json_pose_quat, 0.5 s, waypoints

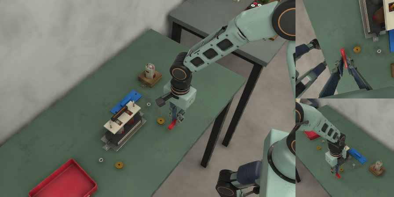R 421 -95 921, 0 0 -100, 93 -36 0, 12. Base. Camera 333 531 1841, 19 -59 -79, -95 -31 1
{"arm": {"position": [0.421, -0.095, 0.921], "rotation": [0.002, -0.825, -0.564, 0.000], "gripper": 0.012}, "base": [0.000, 0.000, 0.000]}

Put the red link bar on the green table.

{"arm": {"position": [0.419, -0.096, 0.882], "rotation": [-0.001, -0.825, -0.565, 0.000], "gripper": 0.007}}
